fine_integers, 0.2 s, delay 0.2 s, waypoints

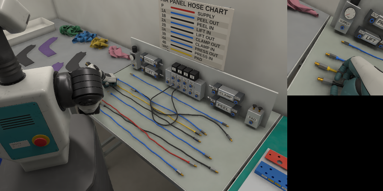R 634 -231 -4, 20 7 -98, 40 -92 1, 4, tips 17 34 107, 18 62 108, 6 44 74, -10 40 66, -21 39 59. Base. Camera -573 -279 854, 77 -11 -63, -19 -98 -7
63408,-23069,-352,-30294,-6357,-3240,370,1733,3388,10679,1779,6152,10843,633,4364,7408,-990,4037,6574,-2138,3877,5916,0,0,0

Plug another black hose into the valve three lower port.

63303,-22910,-789,-30211,-6347,-3117,50,1737,3248,10577,1789,5853,10765,639,4381,7459,-999,4061,6491,-2112,3879,5917,8,-7,-1
